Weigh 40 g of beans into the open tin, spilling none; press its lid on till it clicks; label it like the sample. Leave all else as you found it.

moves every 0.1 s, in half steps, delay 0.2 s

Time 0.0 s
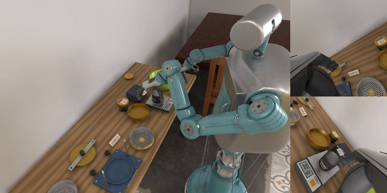C541 R540723540500600500401500513096t515488623i521606624m504606625e635672556 L493683456500600500599500486096t515512623i521394624m504394625e540684404

hold
Rt507504501i500503499m500501500
Rt537527501i501509496m500509499
Rt558557487i503525486m500522495
Rt551582467i505531479m500539482
Rt511589453i505530475m500536479
Rt486563463i503515485
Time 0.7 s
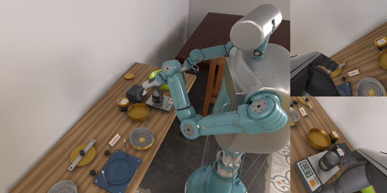C541 R540723540500600500401500513083t564524620i523621617m504622623e635672556 L493683456500600500599500486096t515512623i521394624m504394625e540684404

Ri501504496
Rt487510495i499499502m500499500
Rt494495505i493476518m500477515
Rt492479512i490442527m500425517
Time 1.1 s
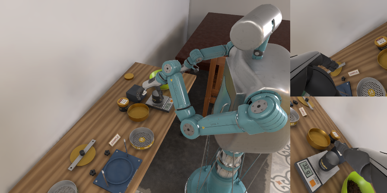C541 R540723540500600500401500513031t562600577i526640602m504652604e635672556 L493683456500600500599500486096t515512623i521394624m504394625e540684404

Rt483465511i492420520m502400482
Rt471456501i497435507m502421455
Rt473465495m503465455
Rt481476495
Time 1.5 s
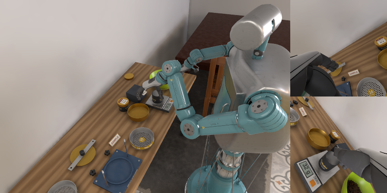C541 R540723540500600500401500513000t547576588i516574629m504560609e635672556 L493683456500600500599500486096t515512623i521394624m504394625e540684404

Rm500499494
Rt496496497m500500498
R498510499t497498497i501495499 L500500490500502502500
R494528499500500502500 L499500471501504504500e492510469
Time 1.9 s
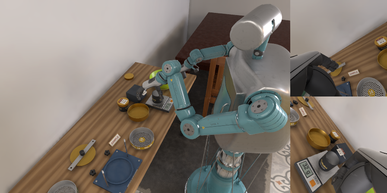C541 R540723540500600500401500513000t524546583i517552626m506544575e635672556 L493683456500600500599500486096t515512623i521394624m504394625e540684404

R485556499501500506500 L497504443501508506500e483516430
R479586499500500508500 L494510417502510510500e478518390
R475604498500500510500 L493516397504512509500e480514357
R475610498502500510500 L495522388504512507500e492504339
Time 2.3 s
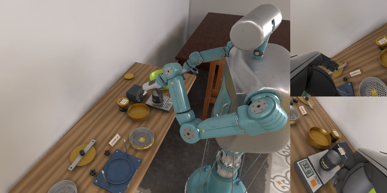C541 R538732540497600501401497513000t521544580i518547624m506544575e633678553 L492683448496600501598504482096t515512623i521394624m504394625e537687390

R478592495502500508500 L495528386502512508500e517508348
R486564495501500506500 L495530386502512508500e544518366
R494536499 L495534386502510508500e563520376
R498514500 L493534386502510510500
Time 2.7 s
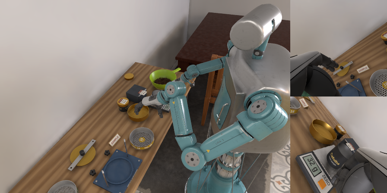C541 R532753539492600501401491513000t521544580i518547624m506544575e630689544 L490689424489599504596511474096t515512623i521394624m504394625e539689358

L493536386502510510500
L494538388502510508500
L494542390502510508500
L494544390502512510500
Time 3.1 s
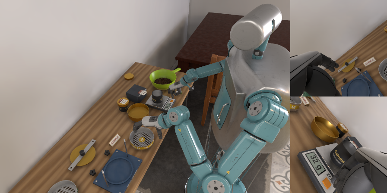C541 R532756539491600501401491513000t521544580i518547624m506544575e630690543 L489695403484598507593518467096t515512623i521394624m504394625e552690339

L493544395502512510500
L493546403504512509500
L495542421504510509500
L497530445502506508500
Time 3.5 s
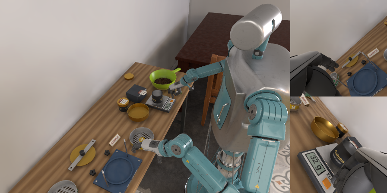C541 R532756539491600501401490513000t521544580i518547624m506544575e630690543 L487704380478597510588524460096t515512623i521394624m504394625e571683318

L497518470
L497508488500500502500
hold
hold
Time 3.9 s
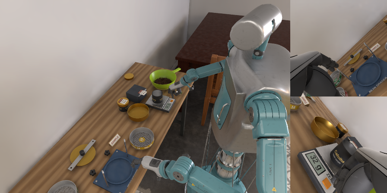C541 R532756539491600502401491513000t521544580i518547624m506544575e630690543 L486711367474596514585529456096t515512623i521394624m504394625e580676311

hold
hold
L500500502
hold
L500500502
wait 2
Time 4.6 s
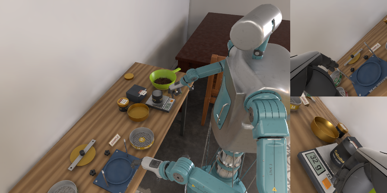C541 R532756539491600502401491513000t521544580i518547624m506544575e630690543 L486711367474595514585530456096t515512623i521394624m504394625e580676311

R498502500
R495510503
R491520504
R489524505
R489524505
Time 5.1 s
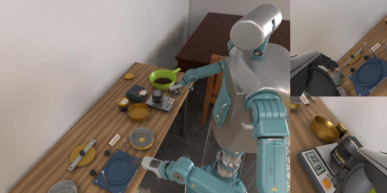C541 R531758540491600502401491513000t521544580i518547624m506544575e628691543 L486711367474595514585530456096t515512623i521394624m504394625e580676311

hold
R498504500
hold
hold
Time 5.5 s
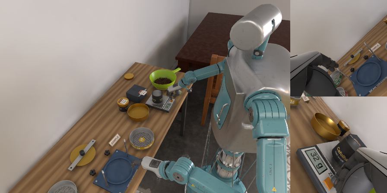C541 R529761540491600502401490513000t521544580i518547624m506544575e626692542 L486711367474595514585530456096t515512623i521394624m504394625e580676311

R500502502
R500506502
R500510500
R500512498
R500512500
R500512500
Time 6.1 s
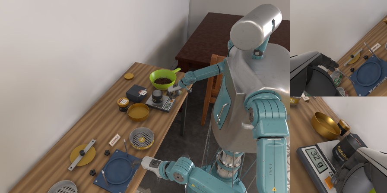C541 R529763541491600502401491513000t521544580i518547624m506544575e626693542 L486711367474595514585530456096t515512623i521394624m504394625e580676311

R502514500i499502501
R502500500
hold
R500502502500500500500i499503501
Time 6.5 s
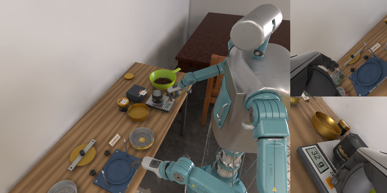C541 R529763540490599502401490513000t521544580i518545624m506544575e626693542 L486711367474595514585530456096t515512623i521394624m504394625e580676311

hold
hold
Ri499503501
R502492500
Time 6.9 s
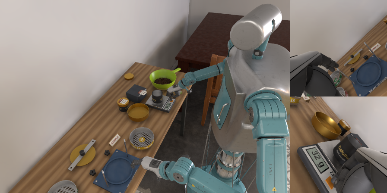C541 R529763540490599501401490513000t521544580i517547624m506544575e626693542 L486711367474595514585530456096t515512623i521394624m504394625e580676311

R502472500
R500454500i500501500
R498446500i500499500
R500456500i500498500
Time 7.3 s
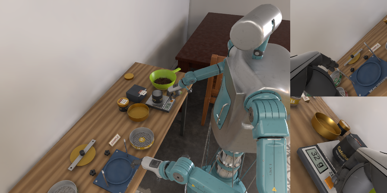C541 R530759540490600502401490513000t521544580i517550625m506544575e627691543 L486711367474595514585530456096t515512623i521394624m504394625e580676311

R500478500
hold
hold
R512490514498500500500
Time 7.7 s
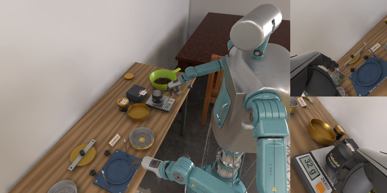C541 R530752540490600502401490513000t521544580i517547624m506544575e628689545 L486711367474595514585530456096t515512623i521394624m504394625e580676311

R527478528496500501500
R546466544495500503500
R556458554491500506500
R551462547493500506500
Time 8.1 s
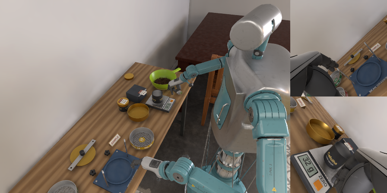C541 R532750543490600500401490513000t521544580i517547624m506544575e631685548 L486711367474595514585530456096t515512623i521394624m504394625e580676311

R535472533495500503500
R516486517
R506496507
hold
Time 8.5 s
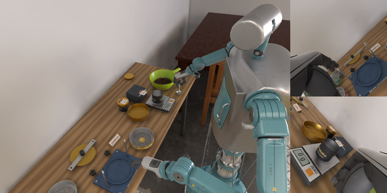C541 R543742553486599495402487514000t521544580i517547624m506544575e640668555 L486711367474595514585530456096t515512623i521394624m504394625e580676311

hold
hold
Rt500500508i499510503
Rt498492529i497528505
Rt496468542i497541503
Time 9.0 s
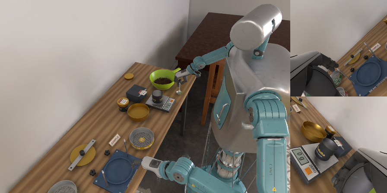C541 R543741553486599495402487514000t521544580i517547624m506544575e640668556 L486711367474595514585530456096t515512623i521394624m504394625e580676311

Rt495450534i499547497
Rt496452516i500535495
Rt498471502
Rt499487498
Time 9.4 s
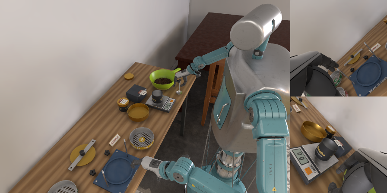C541 R543741553486599495402487514045t517509624i515592627m506544575e640668555 L486711367474595514585530456096t515512623i521394624m504394625e580676311

hold
hold
R495498505500500502500t500503501i500496501
R489494515t500509501i500491501
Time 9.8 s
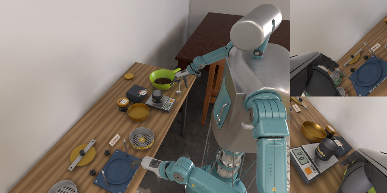C541 R543741553486599495402487514071t515488623i515604624m506544575e640668555 L486711367474595514585530456096t515512623i521394624m504394625e580676311

R480492528499498502500t500511501i500487501
R474492539497498503500t500512500i500491499
R473494552497500503500t500509497i500491492
R477498559497500503500t500510491i501489484
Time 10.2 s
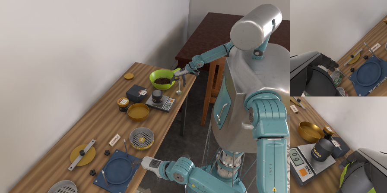C541 R540740557485599494402485513055t515498625i515592626m506544575e637665558 L486711367474595514585530456096t515512623i521394624m504394625e580676311

R488504561497500503500t500512483i501489484
R499508562497500503500t500510485i501490489
R514510558497500503500t501510490i501490496
R530510556497500503500t501511496i501490499
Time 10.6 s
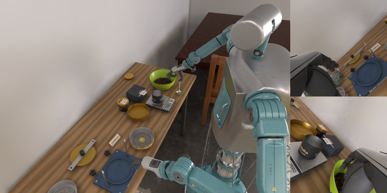C541 R537741571482598491402484514031t516514610i516577609m506544575e620648568 L486711367474595514585530456096t515512623i521394624m504394625e580676311

R542514547497500503500t502510499i501495500e476482504
R549514542499498502500t500503500i500496500e506504499
R554518536499500502500e520516497
R556520534497500503500t500499500e524520496
